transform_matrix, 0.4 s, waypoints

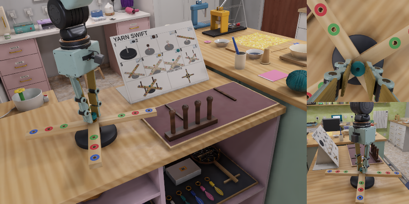R 866 349 99, 0 0 -100, -57 82 0, 30. Camera 69 482 555, 79 -37 -49, -46 -88 -8
matrix: -0.823 -0.568 0.003 0.866 -0.568 0.823 0.004 0.349 -0.004 0.002 -1.000 0.099; gripper: 0.030

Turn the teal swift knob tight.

matrix: -0.820 -0.573 0.001 0.865 -0.573 0.820 0.003 0.347 -0.003 0.002 -1.000 0.099; gripper: 0.042
